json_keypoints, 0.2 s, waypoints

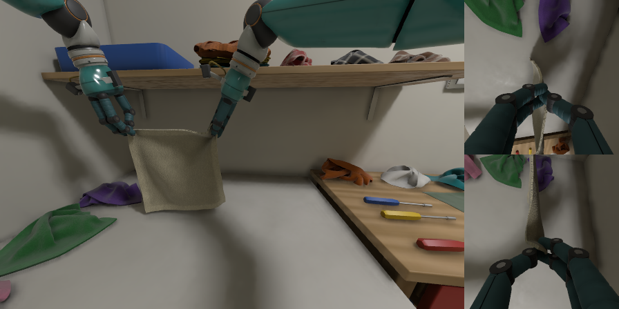R 600 69 1026, 19 44 -88, 98 -4 19, 0, tips 0 -3 143, 12 3 147, -12 0 146. L 593 300 1026, 19 -18 -96, 98 -2 20, 0, tips 0 4 145, 12 0 145, -12 -2 147. Base. Head 3 17. Camera 201 5 1085, 95 5 -30, 5 -100 0
{"right": {"points": [577.0, 16.2, 1131.3, 589.7, 69.5, 1024.1, 609.3, 68.6, 1027.8], "thumb": [0.0, -2.8, 143.5], "index": [11.5, 3.0, 146.8], "middle": [-11.5, 0.3, 146.0]}, "left": {"points": [569.6, 321.4, 1141.4, 602.5, 299.7, 1027.6, 582.9, 300.1, 1023.6], "thumb": [0.0, 4.4, 145.0], "index": [11.5, 0.5, 145.1], "middle": [-11.5, -2.1, 146.9]}, "base": [0.0, 0.0, 0.000], "head": [0.052, 0.300]}

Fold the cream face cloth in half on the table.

{"right": {"points": [578.6, 3.9, 1118.2, 591.9, 68.5, 1017.5, 611.4, 67.8, 1021.6], "thumb": [0.0, 25.2, 123.6], "index": [11.5, -23.5, 130.1], "middle": [-11.5, -24.3, 129.9]}, "left": {"points": [569.8, 320.5, 1138.2, 604.6, 299.9, 1024.8, 585.1, 300.3, 1020.5], "thumb": [0.0, -26.9, 122.9], "index": [11.5, 24.8, 130.2], "middle": [-11.5, 24.6, 130.3]}, "head": [0.054, 0.301]}
